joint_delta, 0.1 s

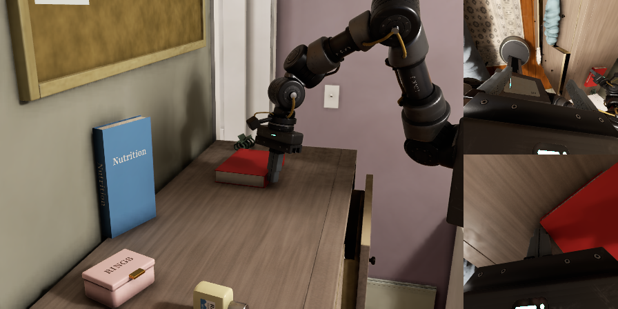R joints 148 0 114 120 43 30 150, 390 -515 25, 17 -4 -98, -4 -100 3, 0. L joints 162 10 -138 70 82 98 -49, 367 70 349, 3 -27 -96, 21 -94 27, 110. Torso joints 845. Camera 1321 199 458, -70 -64 -31, -67 74 -1

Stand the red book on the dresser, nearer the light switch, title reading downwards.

R482543519418499523599505 L500500501500499500500500
